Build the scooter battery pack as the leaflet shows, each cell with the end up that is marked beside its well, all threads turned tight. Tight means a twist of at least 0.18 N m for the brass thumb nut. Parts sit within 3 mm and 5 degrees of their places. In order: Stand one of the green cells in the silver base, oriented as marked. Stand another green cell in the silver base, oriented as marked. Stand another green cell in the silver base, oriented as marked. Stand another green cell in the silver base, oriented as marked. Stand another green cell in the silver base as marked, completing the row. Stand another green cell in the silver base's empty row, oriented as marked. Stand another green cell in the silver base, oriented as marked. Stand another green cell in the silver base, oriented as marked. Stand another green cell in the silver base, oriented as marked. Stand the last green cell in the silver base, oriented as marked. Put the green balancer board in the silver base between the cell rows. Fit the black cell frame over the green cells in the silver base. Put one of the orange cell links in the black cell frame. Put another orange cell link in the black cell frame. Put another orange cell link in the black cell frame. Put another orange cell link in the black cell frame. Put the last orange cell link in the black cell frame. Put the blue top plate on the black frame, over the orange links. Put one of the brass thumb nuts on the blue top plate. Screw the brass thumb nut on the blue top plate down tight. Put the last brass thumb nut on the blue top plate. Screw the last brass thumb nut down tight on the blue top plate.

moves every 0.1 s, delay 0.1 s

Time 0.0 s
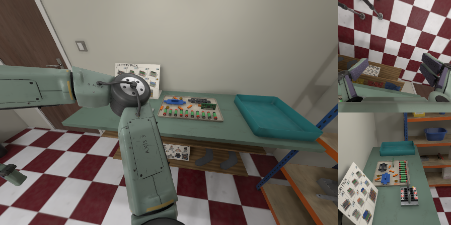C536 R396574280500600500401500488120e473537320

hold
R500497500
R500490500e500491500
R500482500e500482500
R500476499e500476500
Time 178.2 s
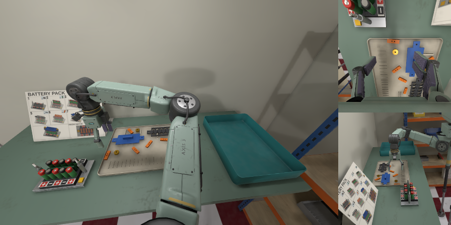C536 R425604346499600500489500599091e512555330

R547510531
R546509530
R547509530e531512492
R547509530
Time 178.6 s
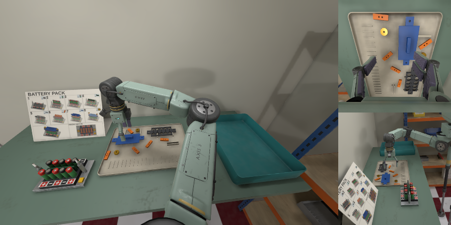C536 R445609359499600500489500599091e528559328

R547510530
R546510530
R546509530
R547509530
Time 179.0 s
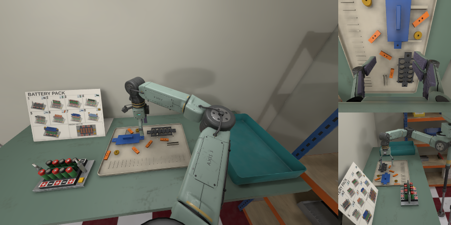C536 R465613372499600500489500599091e539564324

R546509529
R546510530
R536513524
R519519512
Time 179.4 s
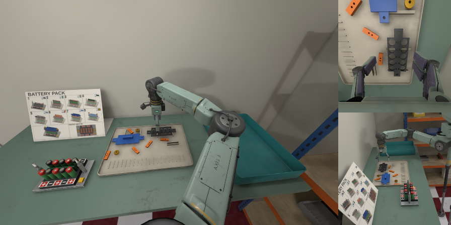C536 R484617384499600500490500599091e546567320

R507517504
R501509501
hold
hold
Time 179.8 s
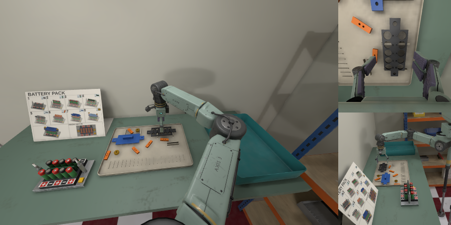C536 R487622386500600500489500599091e548570320

hold
R500508500
R500517500
R500523500
R500521501500501500500
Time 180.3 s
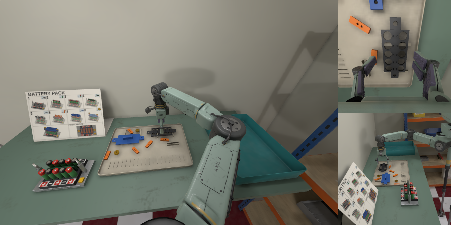C536 R487626386500600500489500599091e548572320

R500517500
R500513500
hold
R500502500
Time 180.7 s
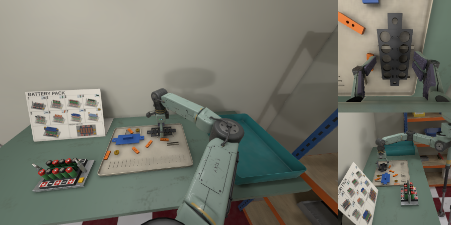C536 R487633386500600500490500600091e548575320

hold
hold
R500500500500500500460
R500500500500500500460
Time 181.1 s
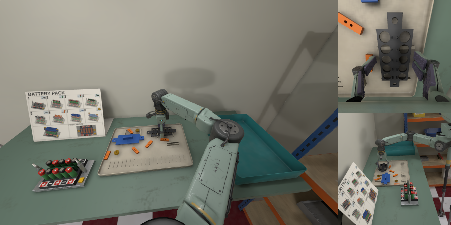C536 R487634386500600500490500600091e548576320

R500500500500500500460
R500500500500500500460
R500500500500500500460
R500500500500500500490
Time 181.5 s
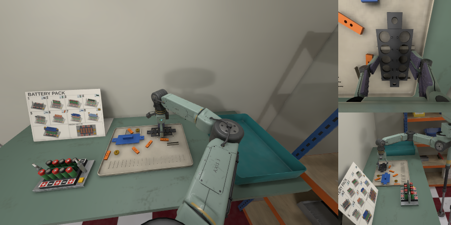C536 R487634386500600500490500600074e548576320

R500500500500500500490
R500500500500500500490
R500493500
R500480500
R493470495
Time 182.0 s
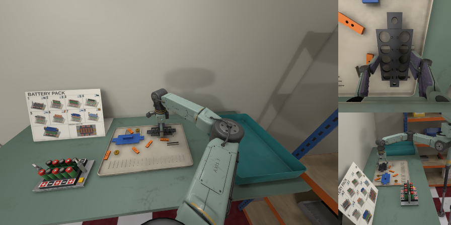C536 R487632386500600500490500600074e548575320

R479468487
R466473478
R457481473
R454487470
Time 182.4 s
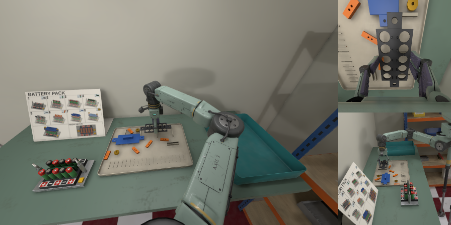C536 R478620380500600501490499600074e546569321

R452488469
R453489469e478495511
R453489469
R454489470
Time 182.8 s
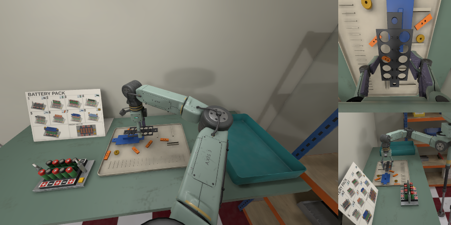C536 R458615367500600500490500600074e538565324

R452488469500499500500
R452489469
R453489469
R454489470
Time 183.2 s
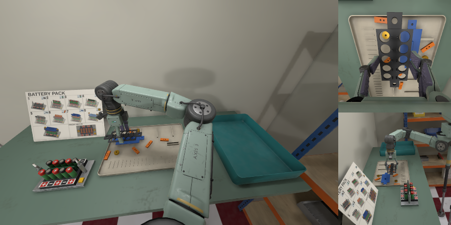C536 R437610354501600501490499599074e525561329

R454489470
R453489470
R452489469
R453489469
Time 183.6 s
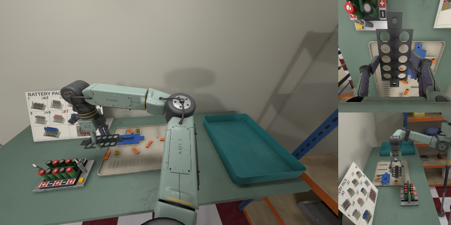C536 R418605341501600500490500599074e509557331

R453489470
R454489470
R453488469500499501500
R455494470
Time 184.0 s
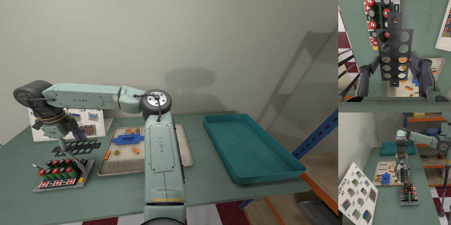C536 R398601328501600500490500599074e489553330

R456503472
R466513478
R482520488
R494518496
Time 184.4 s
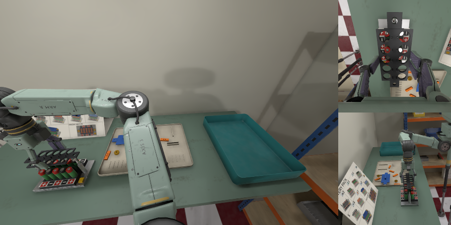C536 R382603317501600500489500599074e472553327

R499510500
hold
hold
hold
R500501500
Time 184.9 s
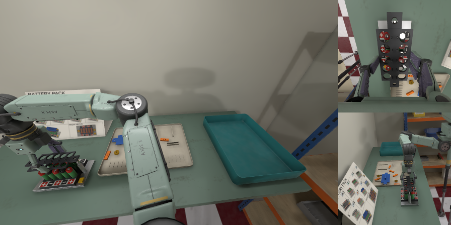C536 R381607317500600500489500599074e471555327

R500503500
R500505500
R500506500
R500506500
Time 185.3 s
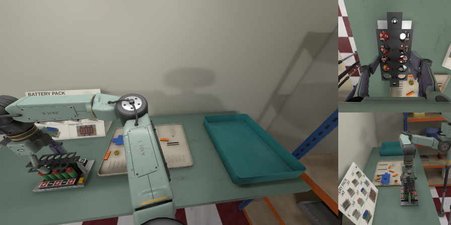C536 R381608317500600500489500599074e471555327

R500506500
R500506500
R500506500
R500506500
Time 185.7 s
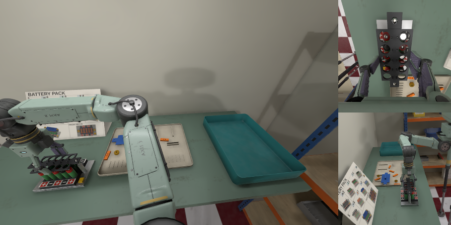C536 R381611317500600500489500599074e471557328

R500506500
R500506500
R500505500
R500505500
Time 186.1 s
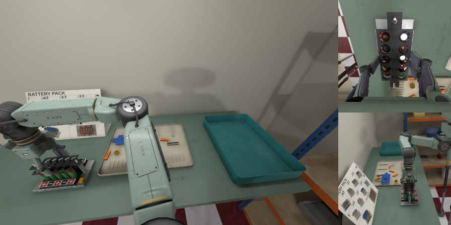C536 R381614317500600500489500599074e471558328

R500505500
R500506500
R500506500
R501505500
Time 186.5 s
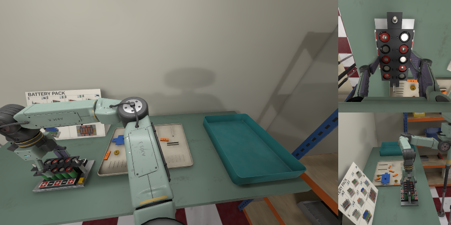C536 R381616317500600500489500599074e471559328

hold
R500501500
hold
hold
R500501499500500500510
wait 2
R500501500
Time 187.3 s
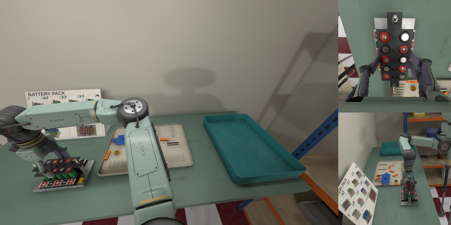C536 R381617317500600500489500599074e471559328

hold
hold
hold
hold
R500495500
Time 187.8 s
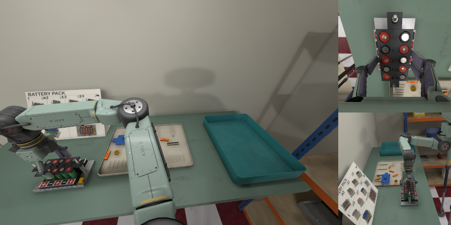C536 R381617317500600500489500599084e471559328

R500483500
R503471501500499500500
R511462505500497500500
R523467511500493500500
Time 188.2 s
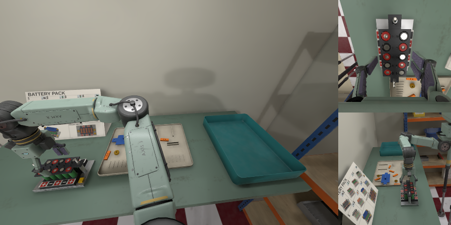C536 R382611317500600500488500599084e471556328

R538486518500489500500
R547506522500486499500e546510512
R551514524500485499500
R551514524499485499500
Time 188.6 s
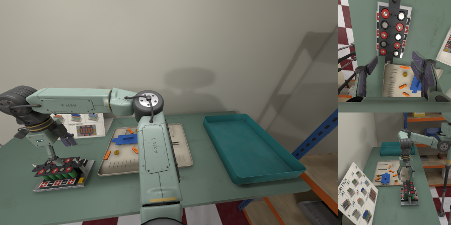C536 R396604324500600501474499597084e485554330

R552514524499485499500
R552514523500485500500
R552514523500485500500
R551513523500485499500
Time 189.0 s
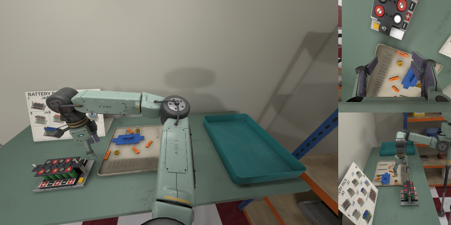C536 R417609334499600500453499588084e507560332

R550513523500485499500
R552514524500485499500
R551514523500486499500
R543515520500488499500
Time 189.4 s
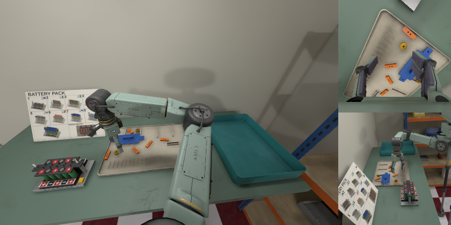C536 R439615344499600500435499576084e528566329

R526519512500492499500
R510519504
R502512501
hold
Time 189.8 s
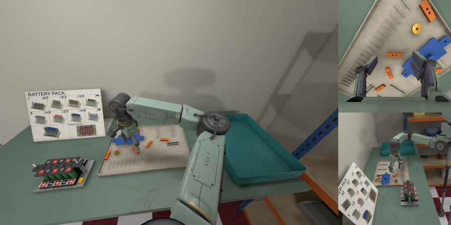C536 R451622349500600500426500567084e538572326

hold
R501508501500500500480
R502516502
R502522502
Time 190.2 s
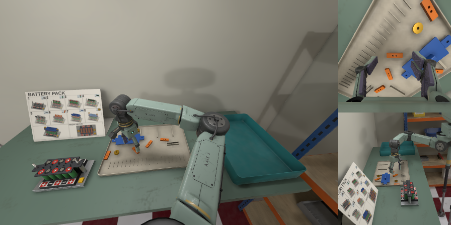C536 R451624349500600500426500568083e538573326

R501521500
R500518500
R500512500
R500506500
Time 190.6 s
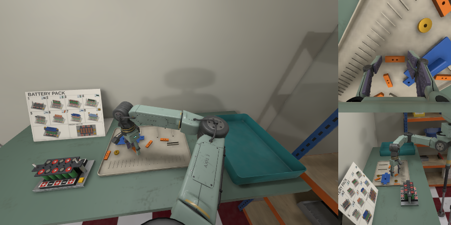C536 R452633350500600500426500568064e539577326

hold
hold
R500500500500500500460
R500500500500500500460
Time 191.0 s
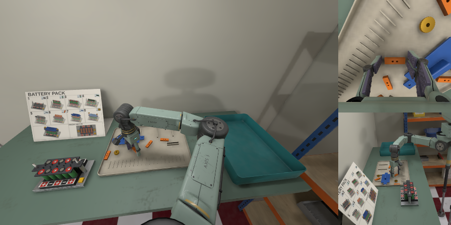C536 R452634350500600500426500568064e539578326

R500500500500500500460
R500500500500500500460
R500500500500500500490
R499500500500500500490
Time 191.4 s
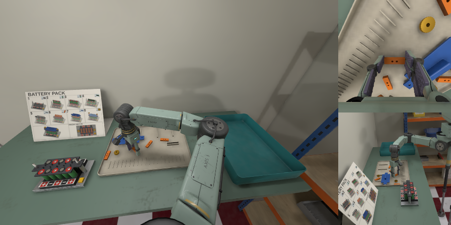C536 R452634350500600500426500568052e539578326

R499500500500500500490
R500500500
R501498500
R500488500
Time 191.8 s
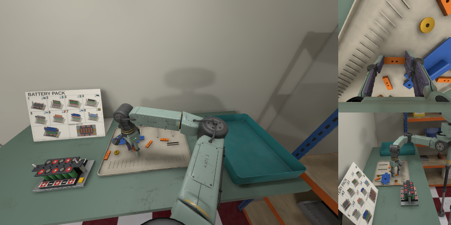C536 R452634350500600500426500568052e539577326

R499476500e499492500
R493465496500502500500
R484459491500506500500
R472464485500510499500
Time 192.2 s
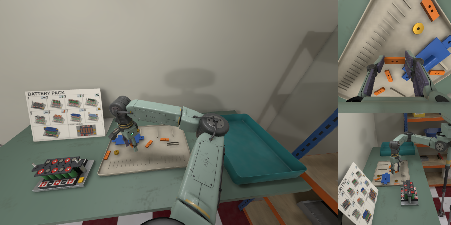C536 R450623349500600500428500569052e538574326

R462473480499513500500
R456481477499515500500
R455484476500516500500
R454485476500516500500
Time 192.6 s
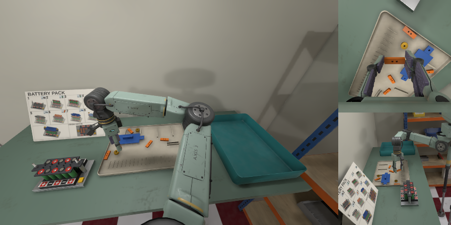C536 R434612340501600500442501582052e525565330

R454485476500516501500
R455486477500516501500
R454485476500516501500
R454485476500516500500
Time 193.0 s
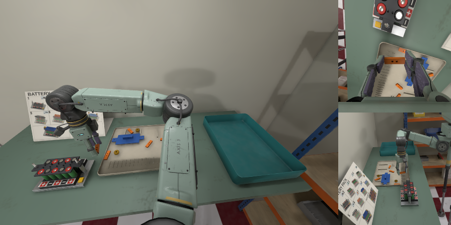C536 R415605330501600500463500593052e506557332

R456488476500515500500
R459499478500514501500
R465512481500512501500
R478520489500508501500
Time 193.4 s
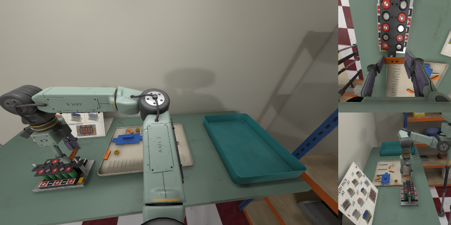C536 R397603321501600500484501599052e488552330

R491521495
R499513500
hold
R500500500
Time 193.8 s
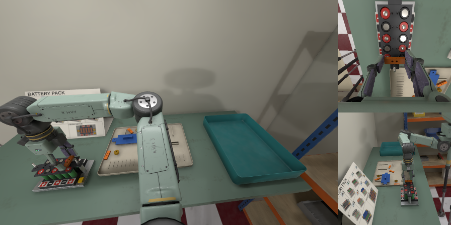C536 R393610318500600500489500599052e482555330

hold
hold
R500503500
R500505500
R500506500500501500500
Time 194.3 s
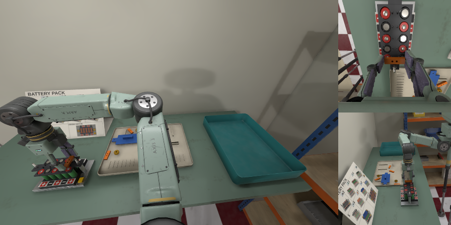C536 R393610318500600500489500599052e482555330

R500506500
R500506500
R500505500
R500503500
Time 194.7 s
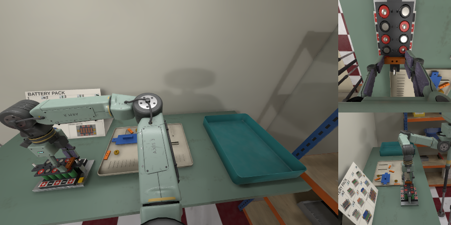C536 R393613318500600500490500599052e482556330

hold
hold
R500501500500500500511
hold
hold
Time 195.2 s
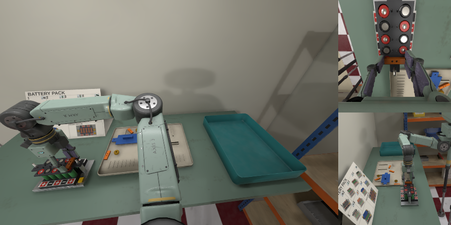C536 R393613318500600500490500599052e482556331

hold
R500497500
R501487500
R503475502
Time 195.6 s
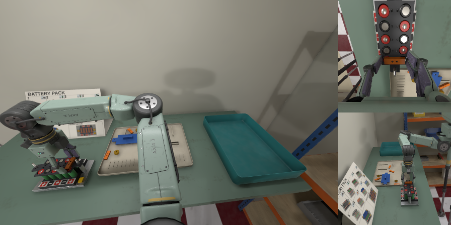C536 R393613318500600500490500599063e482556330

R514468508500503500500
R526470515500506500500
R538486522500508500500e538497503
R544503525500509500500
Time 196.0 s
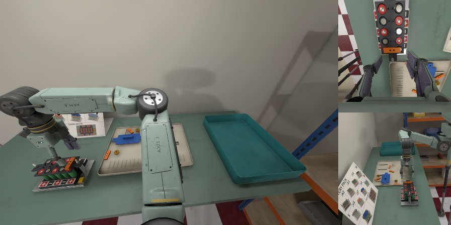C536 R399601322500600500494500600063e488551330

R548513529500510499500
R548513528500510499500
R546512526500510500500
R547512527500511500500
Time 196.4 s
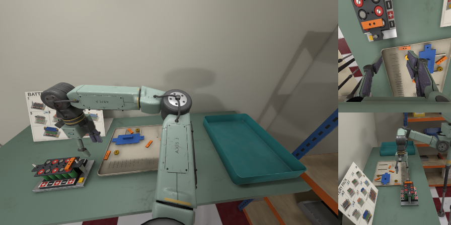C536 R417605333500600500507500600063e507553330

R547512527500510499500
R548513528499510499500
R548513528499510499500
R547513527500510500500
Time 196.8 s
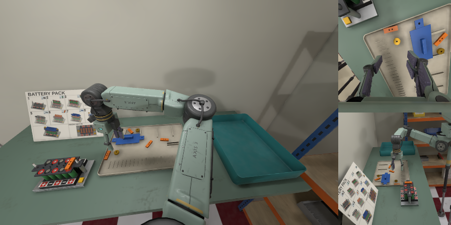C536 R437610344500600500522500597063e526557327

R546512526501510500500
R546512527500510499500
R546512527500509499500
R541514524500509499500
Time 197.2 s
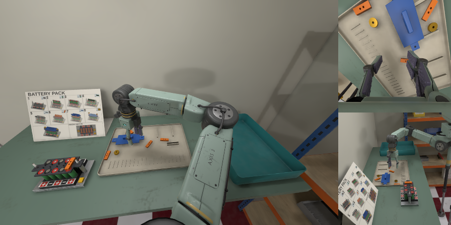C536 R457615356500600500537500593063e541560322

R527518515
R510519506501502500500
R502513501
hold
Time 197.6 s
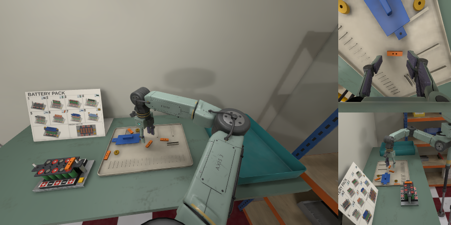C536 R469622362500600500544500590063e548564318

hold
hold
hold
R499508500
